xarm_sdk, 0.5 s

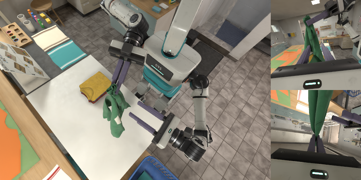R 512 34 564, 86 41 -31, -43 90 0, 6. L 478 117 455, 15 -99 -4, -99 -15 0, 49. Base. Camera 624 208 980, -35 -27 -90, -70 71 7
right.set_servo_cartesian([512.2, 34.4, 563.8, -179.9, 72.0, -154.4])
right.set_gripper_position(42)
left.set_servo_cartesian([477.7, 117.4, 455.0, 172.9, -88.0, -74.2])
left.set_gripper_position(325)
base.move(0.0, 0.0, 0.0)

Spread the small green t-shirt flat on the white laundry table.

right.set_servo_cartesian([511.9, 34.3, 563.9, -179.7, 72.1, -141.0])
right.set_gripper_position(36)
left.set_servo_cartesian([488.6, 111.8, 468.4, 173.3, -88.0, -84.1])
left.set_gripper_position(261)
